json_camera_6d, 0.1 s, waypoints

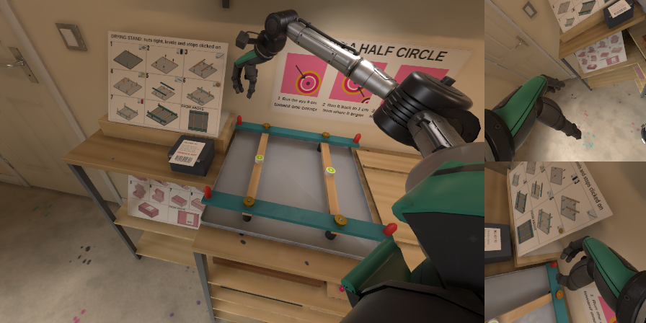R 7 -224 647, -4 73 68, -62 -55 56, 32, tips 15 23 124, 23 70 125, 6 71 125, -10 40 66, -22 40 59. L -479 157 199, -4 74 67, 19 67 -72, 96, tips 15 12 123, 21 -106 124, 4 -106 125, -13 -107 122, -28 -104 102. Base. Head -33 38. Camera 490, 5 -74 -67
{"right": {"position": [0.007, -0.224, 0.647], "rotation": [-0.785, 0.397, -0.477, -0.619, -0.552, 0.559], "gripper": 0.032, "thumb": [0.015, 0.023, 0.124], "index": [0.023, 0.070, 0.125], "middle": [0.006, 0.071, 0.125], "ring": [-0.010, 0.040, 0.066], "little": [-0.022, 0.040, 0.059]}, "left": {"position": [-0.479, 0.157, 0.199], "rotation": [0.980, -0.104, 0.168, 0.194, 0.666, -0.720], "gripper": 0.096, "thumb": [0.015, 0.012, 0.123], "index": [0.021, -0.106, 0.124], "middle": [0.004, -0.106, 0.125], "ring": [-0.013, -0.107, 0.122], "little": [-0.028, -0.104, 0.102]}, "base": [0.000, 0.000, 0.000], "head": [-0.574, 0.663]}

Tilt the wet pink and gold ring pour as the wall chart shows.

{"right": {"position": [0.026, -0.175, 0.594], "rotation": [-0.723, 0.443, -0.530, -0.689, -0.507, 0.517], "gripper": 0.032, "thumb": [0.015, 0.023, 0.124], "index": [0.023, 0.069, 0.125], "middle": [0.006, 0.071, 0.125], "ring": [-0.010, 0.040, 0.066], "little": [-0.021, 0.040, 0.059]}, "left": {"position": [-0.479, 0.157, 0.198], "rotation": [0.980, -0.103, 0.169, 0.194, 0.667, -0.720], "gripper": 0.096, "thumb": [0.015, 0.012, 0.123], "index": [0.021, -0.106, 0.124], "middle": [0.004, -0.106, 0.125], "ring": [-0.013, -0.107, 0.122], "little": [-0.028, -0.104, 0.102]}, "base": [0.000, 0.000, 0.000], "head": [-0.561, 0.663]}
